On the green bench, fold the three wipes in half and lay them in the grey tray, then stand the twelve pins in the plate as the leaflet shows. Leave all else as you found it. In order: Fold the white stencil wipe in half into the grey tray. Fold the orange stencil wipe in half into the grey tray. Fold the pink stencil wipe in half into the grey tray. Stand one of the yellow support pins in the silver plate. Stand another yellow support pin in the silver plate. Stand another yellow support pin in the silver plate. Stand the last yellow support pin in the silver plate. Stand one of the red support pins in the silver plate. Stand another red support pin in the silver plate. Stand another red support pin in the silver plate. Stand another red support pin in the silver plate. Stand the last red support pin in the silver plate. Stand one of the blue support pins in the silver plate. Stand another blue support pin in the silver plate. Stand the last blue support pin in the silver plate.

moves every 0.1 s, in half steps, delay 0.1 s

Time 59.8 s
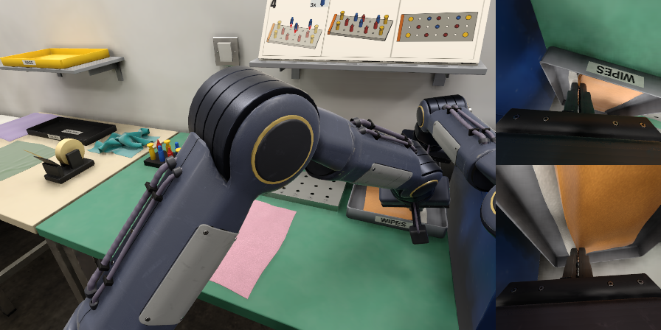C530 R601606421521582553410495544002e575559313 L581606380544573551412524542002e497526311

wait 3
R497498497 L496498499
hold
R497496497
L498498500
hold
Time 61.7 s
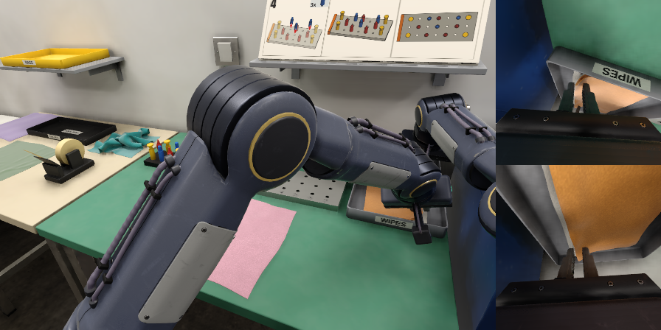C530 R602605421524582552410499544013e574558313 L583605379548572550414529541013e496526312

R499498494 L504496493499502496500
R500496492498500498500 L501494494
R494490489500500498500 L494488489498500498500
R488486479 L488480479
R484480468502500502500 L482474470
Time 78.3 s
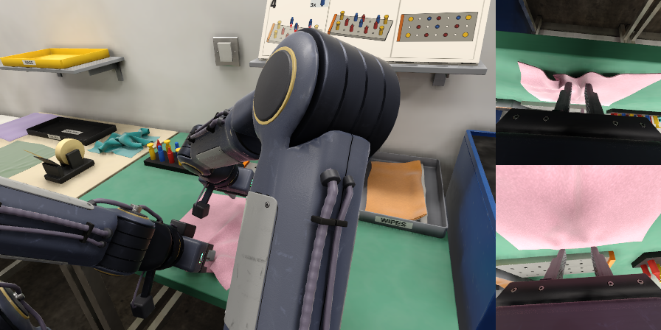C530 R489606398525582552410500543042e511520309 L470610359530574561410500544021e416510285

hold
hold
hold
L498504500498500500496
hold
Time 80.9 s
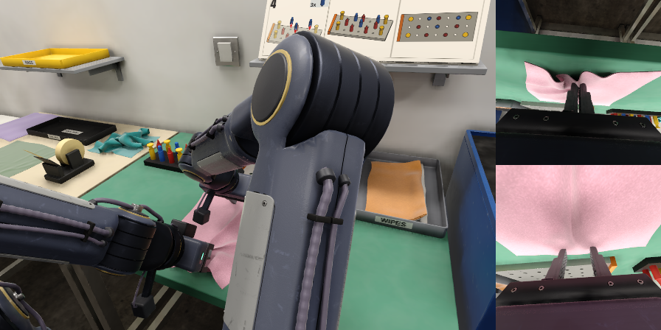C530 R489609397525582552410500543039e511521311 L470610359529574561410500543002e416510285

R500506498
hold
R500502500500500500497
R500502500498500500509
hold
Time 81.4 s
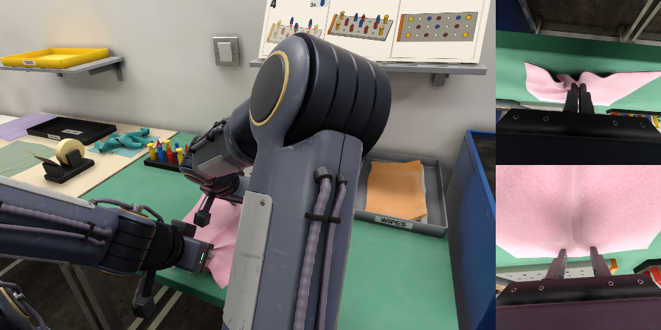C530 R489610397525582552410500543039e510521311 L470610359529574561410500543002e416510285

hold
R500502498
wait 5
R500502498500500500495
hold
hold
hold
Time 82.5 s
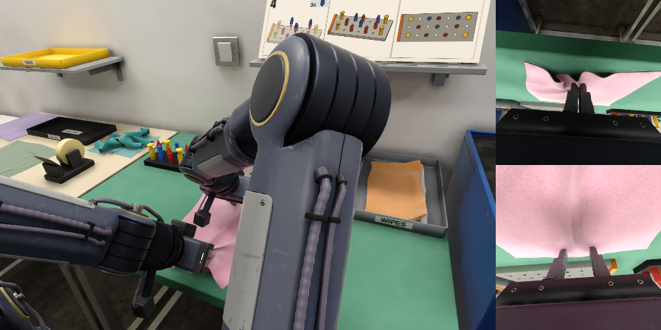C530 R489610397525582552410500543037e510521311 L470610359529574561410500543002e416510285

hold
hold
R500502498500500500494
hold
hold
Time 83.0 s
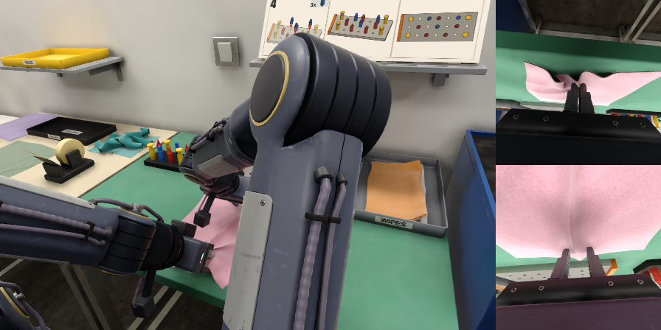C530 R489610397525582552410500543028e510521311 L470610359529574561410500543002e416510285

hold
R500502500498502500494
hold
R500502498500500500500
hold
R500502500500500500495
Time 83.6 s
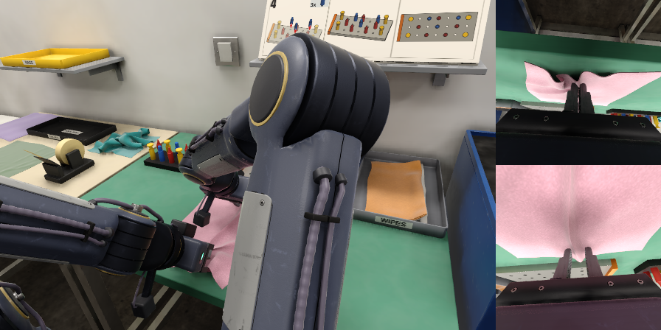C530 R489610397525582552410500543022e510521311 L470610359529574561410500543002e416510285

hold
hold
hold
R500502498500500500495
hold
hold
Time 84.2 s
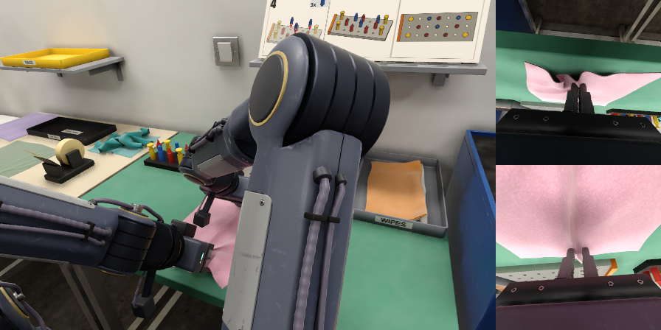C530 R489610397525582552410500543013e510521311 L470610359529574561410500543002e416510285

hold
R500502498498500500493
R500502498498500500493
hold
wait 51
R500498500 L498498500
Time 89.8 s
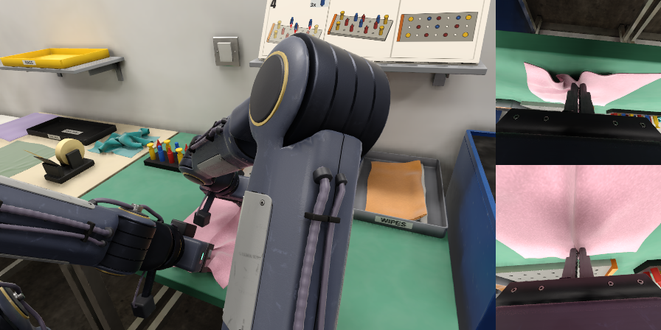C530 R489610397525582552410500543004e510521311 L470610359529574561410500543002e416510285

R500490500 L498492500
R498480500500500500495 L498482500
R498472498 L498474498
R498470498 L500470498
R500468500 L502468498
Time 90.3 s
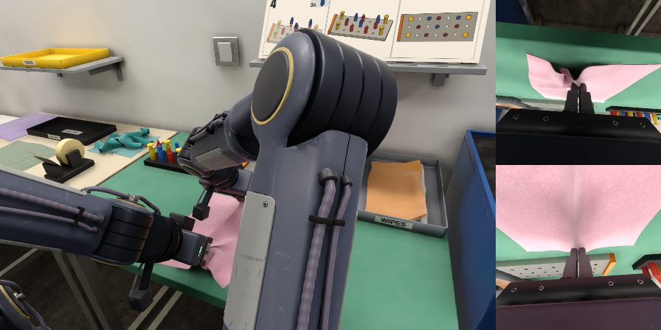C530 R489606397525582552410500543002e511520309 L470606359529574560410500543002e410508289

R500466500 L500466498
R500466500502500502500 L500468498
R500466500 L500464500
R502462500502500502500e513496488 L500462498
R500460500 L500462498
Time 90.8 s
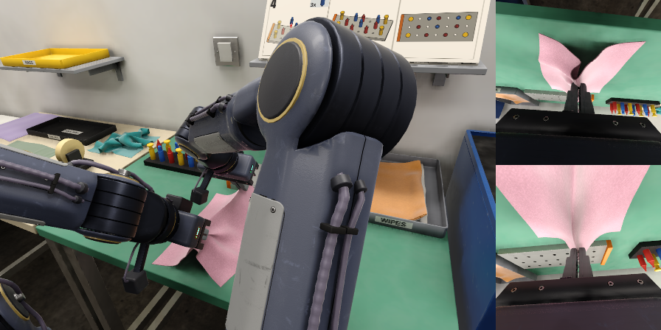C530 R490597398524582552410499543002e512518306 L470597359529574560410500543002e398506297

R502458498502500502500 L502460498
R500460498503500505500 L502460498e464502533
R500462498503502505500 L502462498e465502538
R500466500501500504500 L502464500e472504535
R502466500503500505500 L502466500
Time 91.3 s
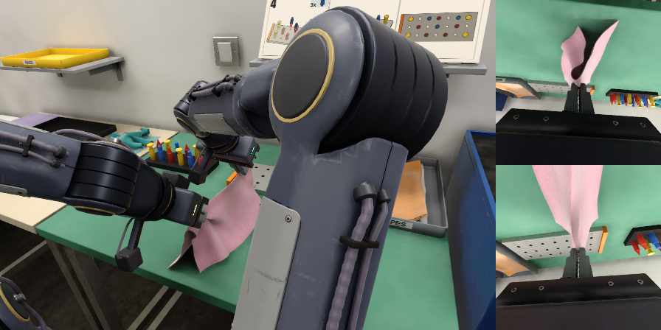C530 R490586398521582553410495543002e514517301 L471586359529574560410500543002e388506306

R506468501503500507500 L504468499
R506470501504500509500 L508470500
R509472504506500510500 L510474502
R509474504506500510500 L509474504
R507480504504500509500 L507480504
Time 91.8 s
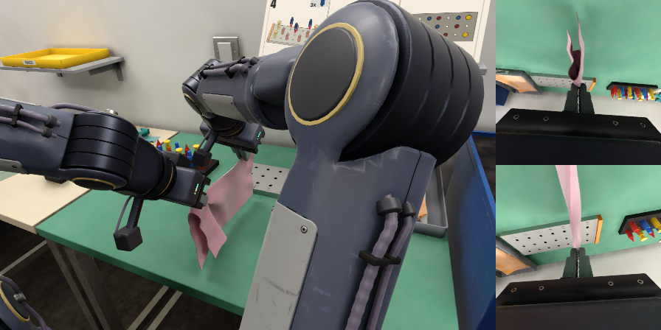C530 R492578399515581557411487543002e517516297 L473578360529574560410500543002e384506310

R505484503 L505486503
R502492500502500502500
hold
hold
hold
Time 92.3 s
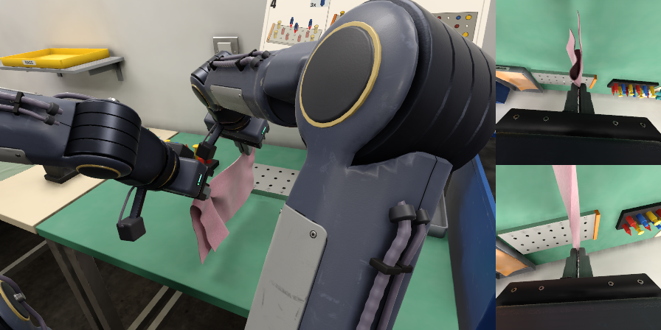C530 R493576400512581558411483543002e518515296 L474576361529574560410500543002e385506309

hold
hold
B500498500
B500490500
B501477500
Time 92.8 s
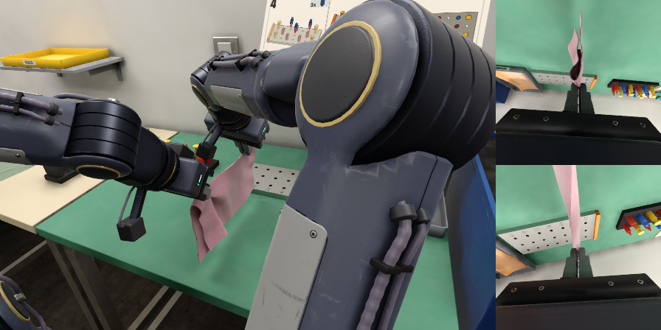C530 R493576399512581558411483543002e519515295 L474576361529574560410500543002e385506309

B502464500
B503453500
B503445500
B503441500
B503441500
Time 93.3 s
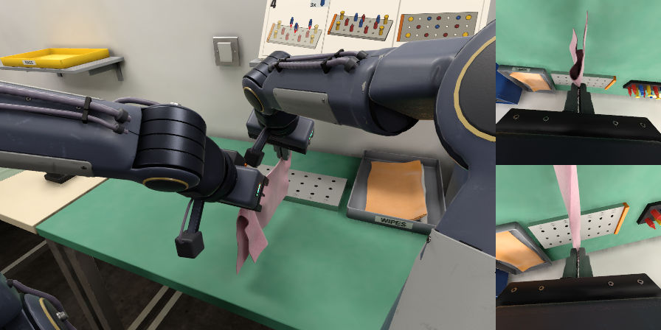C530 R516576390512581558411483543002e538515287 L497576351529574560410500543002e405506301

B502446500
B502455500
R496498499 B502466500
B501478500
hold
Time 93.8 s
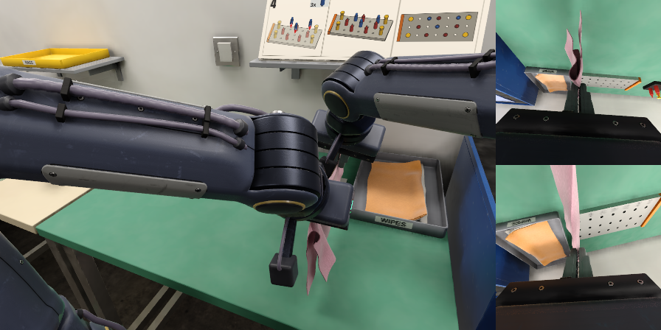C530 R539576380512581558411482542002e563515277 L520576341529574561410500543002e430506291

hold
hold
hold
R500498498
R498498498
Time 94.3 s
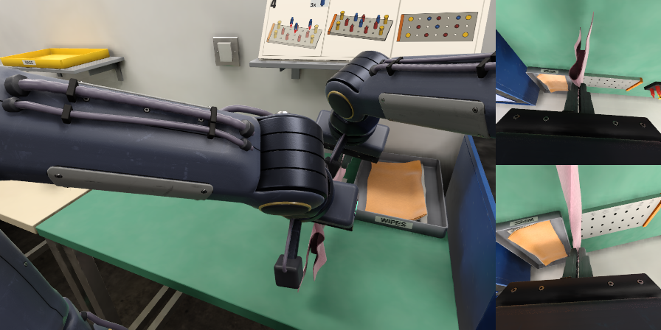C530 R540576380512581558411483543002e565515276 L521576341529574560410500543002e431506290

hold
R500498502 L500498502
R504498509503500505500 L503500507
R509500516504500509500 L506500518
R513500527507500514500 L514498530
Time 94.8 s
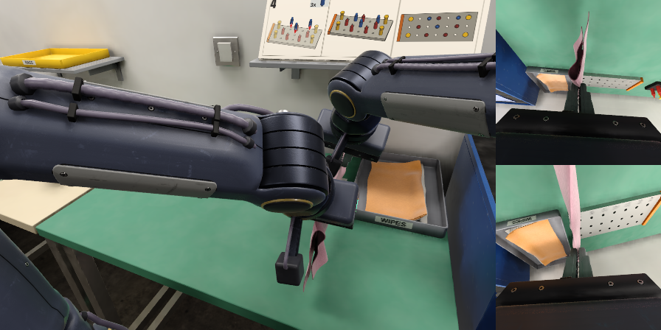C530 R540576382510580559412480542002e565516276 L521576343529574560410500543002e432506290

R516500538508500518500 L519498537
R521498545510500521500 L521498543
R522498550511500523500 L524498550
R524498552511500523500 L524498552
R525500554512500521500 L523498554
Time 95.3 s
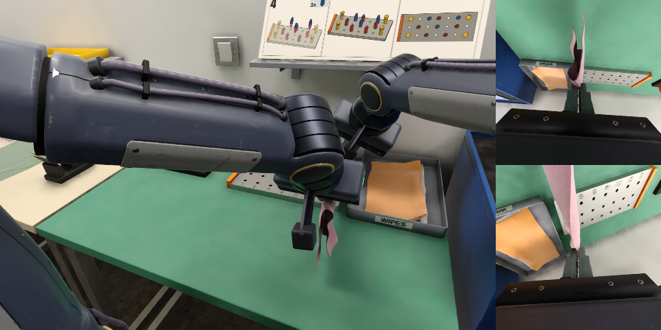C530 R545576394496576565417461540002e571520281 L527576355529574560410500543002e443505287

R524500552510500519500 L524498550
R523500546509500516500 L525500546
R526504540507500514500 L524502540
R531508537506500511500 L529506537
R534510534506500510500 L536510534
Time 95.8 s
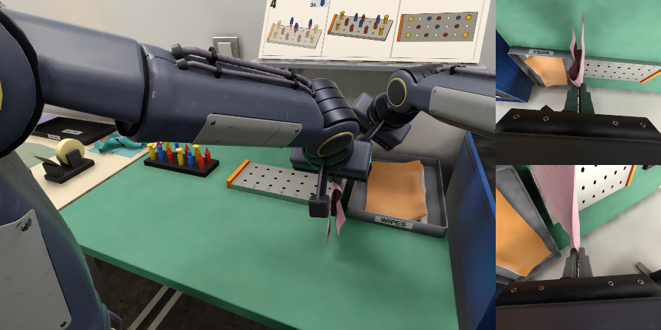C530 R553577407484569571425445536002e578529288 L534576368529574560410500543002e456505291

R538514533504500509500 L538514533
R541516529503500507500 L539518529
R540518525 L538518524
R534518522502500500500 L535518520
R533518519e517534518 L533518519498502498500
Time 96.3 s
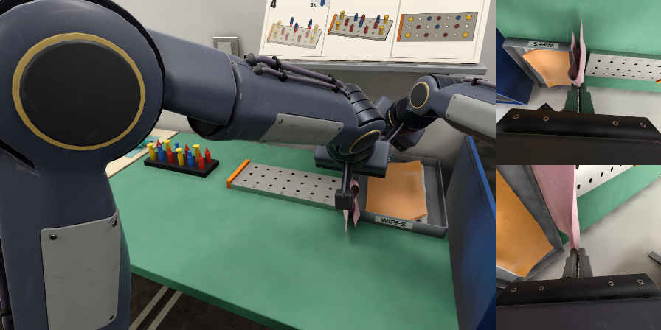C530 R564582416480566573428440535002e584538294 L545581377529574560410500543002e470508296

R531520517 L534520515499502496500
R534524515500500498500 L534522513499500494500
R534522513 L534522513497500493500
R534520511499502496500 L534522513497500493500
R536524512495502493500 L534524511497500493500
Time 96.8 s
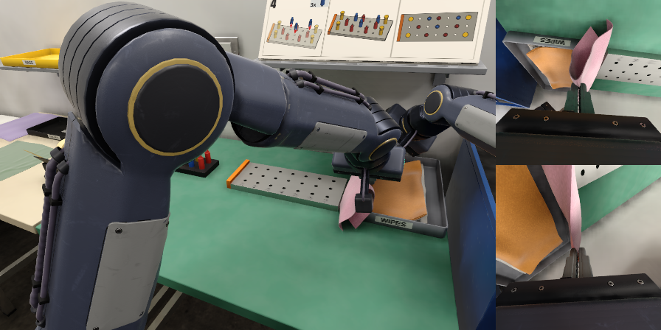C530 R574588420481566573427441535002e587546299 L555588382532574559410505543002e480512301

R536522512494500489500 L536522512497500493500
R538522512493500484500 L538522512497500493500
R538522512492500480500 L537522510497500493500
R535520510492500480500 L535520508498500491500
R534520505490500479500 L534518505498500491500
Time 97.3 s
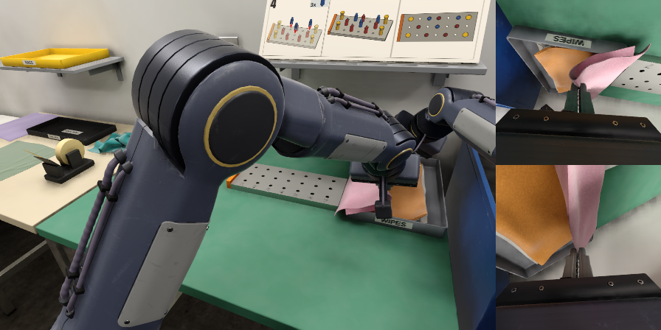C530 R585595424490573568420454538002e585552305 L566594385536574557410511543002e489518306

R530516502490500479500 L532518503495502493500
R531516500491502478500 L531516500497502493500
R529516500491502478500 L528514502497500493500
R527514500490500479500 L527514498497500495500
R523510497492500482500 L523512497497500495500
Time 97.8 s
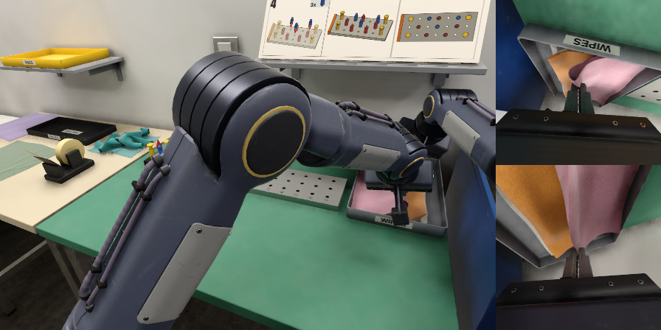C530 R594600425506579561413474542002e580555311 L575599386541573554411518543002e494523310

R520510494493500484500 L518510494497500493500
R516506491495500487500 L516506491497500493500
R514506491495500487500 L514506491497500493500
R512506490494500489500 L512506490498500491500
R510504492496500491500 L510506492497500493500
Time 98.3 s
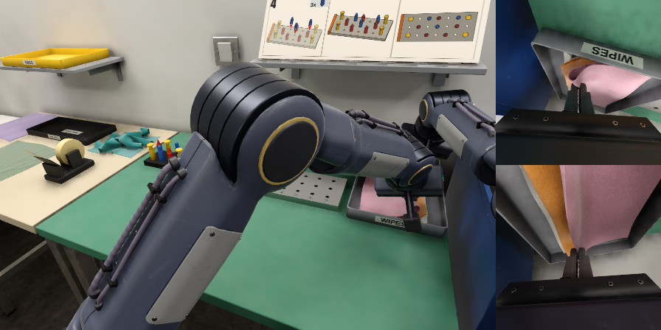C530 R599603423516581556410489543002e577556313 L581602384545572553412524542002e498525311

R508502493497500493500 L508502493497500495500
R503500497 L505500497
R500500498
hold
R498498498
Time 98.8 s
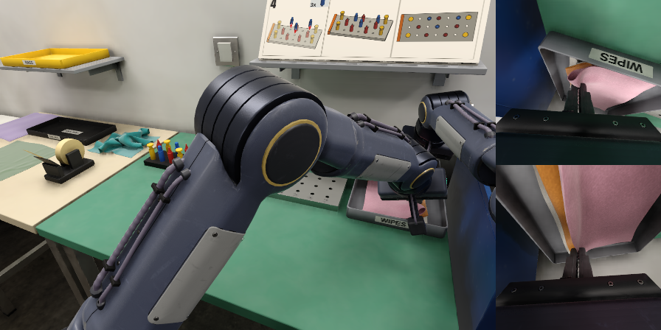C530 R601604422519582554410493543002e577556313 L582603383547572551413527541002e498526311

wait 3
R496498499 L496498499
hold
R497498497
hold
hold
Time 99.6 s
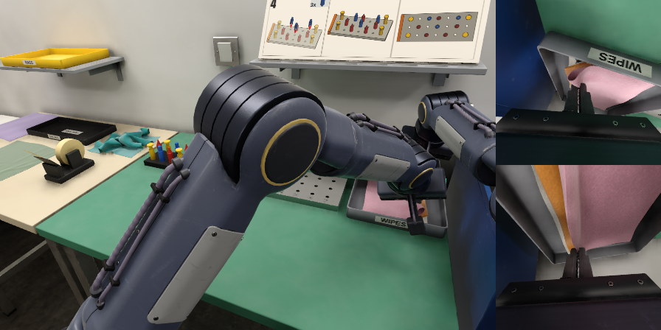C530 R601604422519582554410493543002e577556313 L582603384547572551413527541002e498526311

R498498498500500498510 L498496498500500498510
R498498498498500498511 L498496498500500498511
R501496496 L500498498
R503498497498500498500 L503498497
R503498497499500496500 L503498495
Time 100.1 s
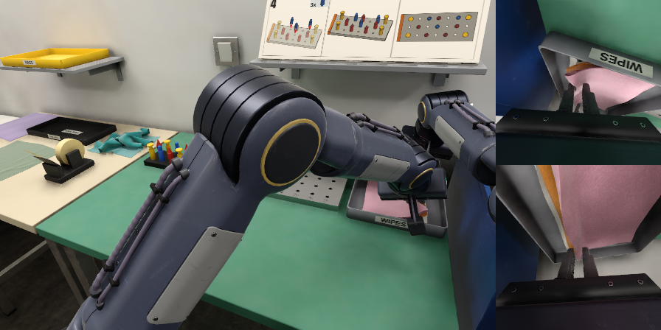C530 R601604422520582554410494543013e576556313 L583603383547571552413528541013e498526311

R501498496499500496500 L505498495
R503498495499500496500 L505498495498500498500
R506498493497500495500 L505498495497500495500
R504498493497500493500 L505498495499500496500
R501498494 L506498493499500496500
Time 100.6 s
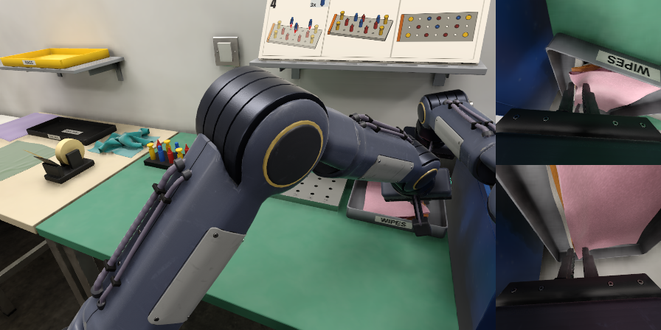C530 R603604421524582552410499543013e576556313 L584603382549571551414530541013e498526311

R501496494499500496500 L504498493499500496500
R499498494 L499496494
R494496490500500500500 L496492489
R491494484502500502500 L491488484
R485492476501500504500 L484482478500500502500
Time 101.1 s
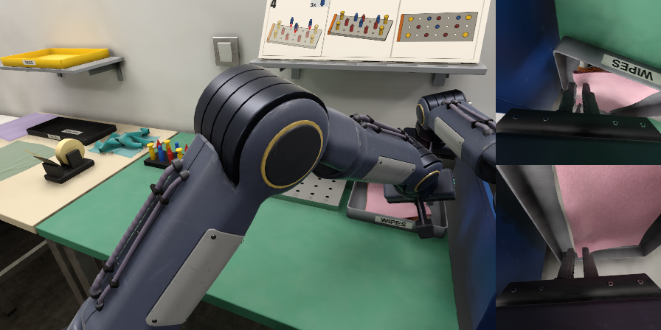C530 R603603419525582552410501543013e576554312 L585602380550570550415532541013e498526310

R482488471503500507500 L481476473502500502500
R480486471503500507500e519474469 L482476471501500504500
R480486471503500507500 L482478471501500504500
R480486471503500507500 L480480471503500505500
R478484471503500507500 L478482471505500507500
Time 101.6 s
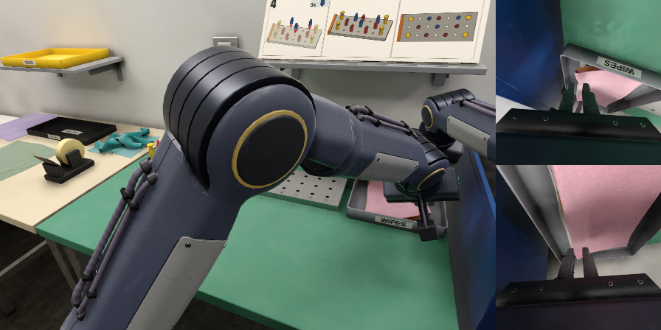C530 R598601412521582554410495543013e581545303 L580597373548571551414529541013e494521304

R479484475503500507500 L481486475503500507500
R484488480503500505500 L486490481501500504500
R490494490502500502500 L492494490502500502500
hold
hold
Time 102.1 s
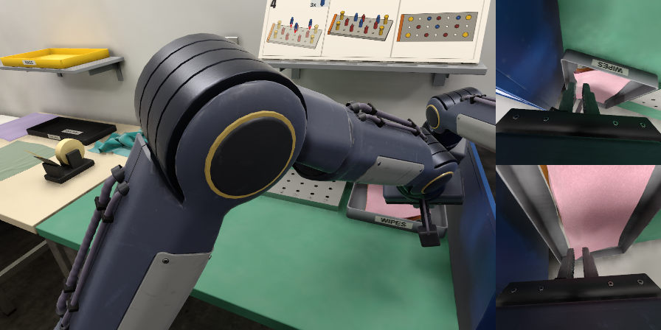C530 R594598407517581556410490543013e582539297 L577594368545572553413524542013e491518297

hold
R497498497 L491498492
R495496495 L483496484500500500504
R493494492502500502500 L472496478
R491494492 L463496472502500502507
R490494490 L457496470
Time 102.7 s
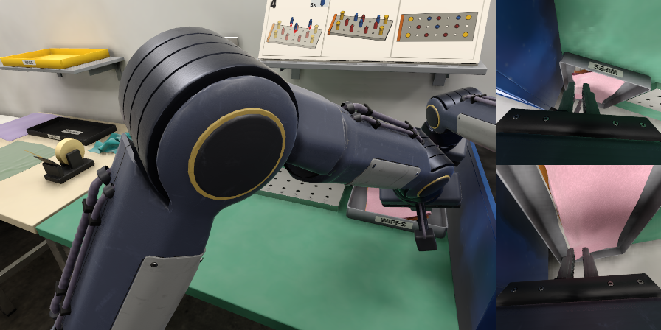C530 R594598406517581556410489543013e582538296 L574594365545572553413524542013e489516295

R486492487 L453496471502500502500
R487490485 L451496479501500504500
R487490483 L452496488501500504500
R486488479 L449496501501500506500
R484484472498500500500 L440494512500500508500
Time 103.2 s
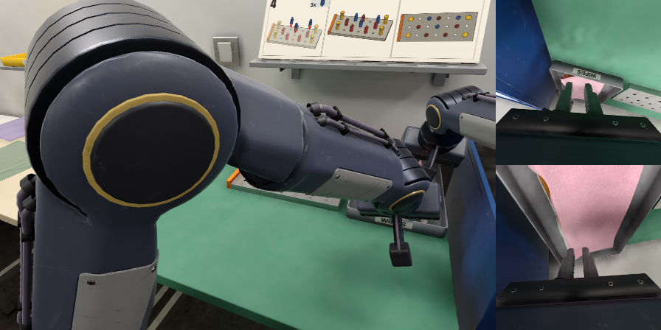C530 R591596403516581556410488543013e582535293 L561593359543573553412521543020e480512288

R479480465496500499500 L433492518502500511500
R476474458496500499500 L423492526501500513500
R475472454496500499500 L422492528499500512500
R474472451494500499500 L421492532499500512500
R475470446492498498500 L425492533499500512500
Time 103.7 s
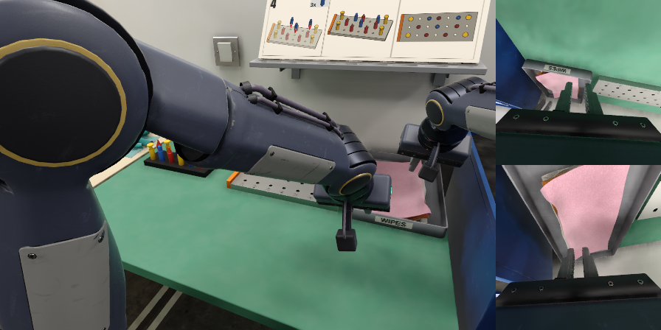C530 R586590393517583554410490543013e580527284 L543591365536576554411512543020e468507292

R478470440492498500500e499476455 L429490534500500510500
R480468430491500502500e499476447 L431490536500500508500
R482464422489500502500 L430488538500500508500
R485466417489500504500 L434488541500500508500
R486468413489498504500 L434490541499500506500
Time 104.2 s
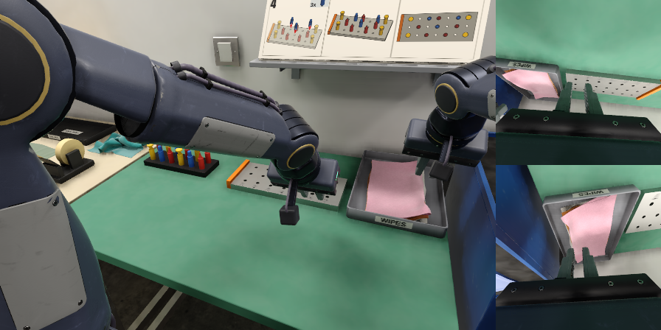C530 R580582376516586548410493543013e578520271 L523589376529579554410503544020e454506298

R487474415487498503500 L436492540499500504500
R487480415485500503500 L436492540499498504500
R488486412485500505500 L436494541
R491488408485500505500 L436494541
R491490400483498504500 L431496545500500500500
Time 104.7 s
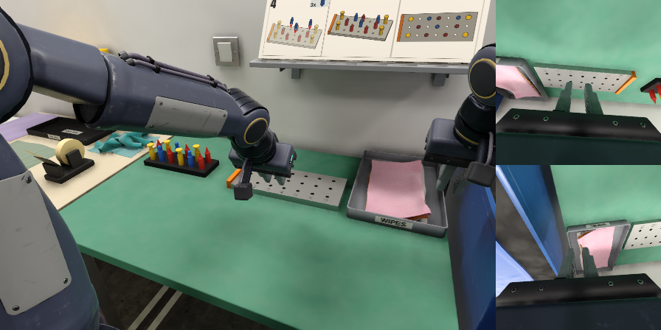C530 R576576352513592537410495543013e573513252 L506587387525581553410500543020e444506303

R492492394482498506500 L428496548
R494492392480500508500 L428496548
R495492389478500508500 L426496550
R495494389478500506500 L428496548500500502500
R497494391480500506500 L431496546
